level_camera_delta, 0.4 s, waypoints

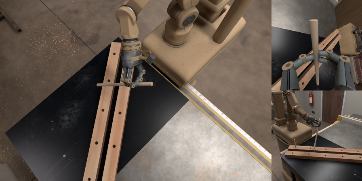R -30 586 202, 6 66 -75, -59 -58 -56, 6, tips 0 -12 108, 10 9 109, -10 9 109. Camera 815, -5 95 30, 100 5 0

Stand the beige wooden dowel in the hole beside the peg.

R478468510486532455494t500509495i500493497m500491495
